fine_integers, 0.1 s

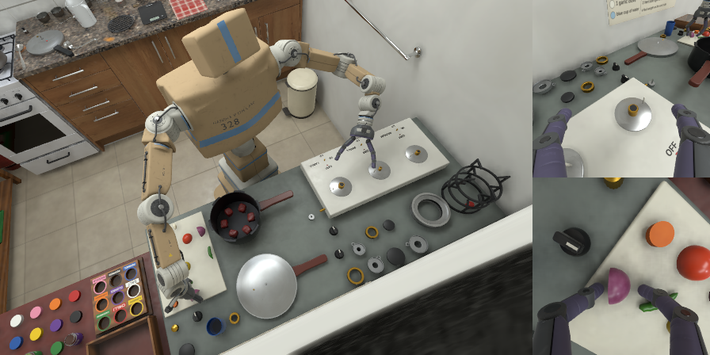R 443 -558 828, 1 -3 -100, -94 -35 0, 43, tips 0 -31 146, 0 29 146. L 472 271 985, 49 -69 -53, -82 -58 0, 126, tips 0 75 146, 0 -74 147. Base. Camera 757 -307 1970, -41 22 -88, 61 79 -8
44345,-55823,82776,25615,-17844,451,4343,0,-3065,14555,0,2938,14637,47239,27121,98489,21438,-11107,11849,12610,0,7453,14603,0,-7399,14658,0,0,0

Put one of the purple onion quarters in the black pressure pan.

44364,-55864,82713,25622,-17845,470,3481,0,-2665,14555,0,2451,14642,47274,27085,98481,21437,-11095,11836,12610,0,7458,14601,0,-7409,14653,0,-1,4
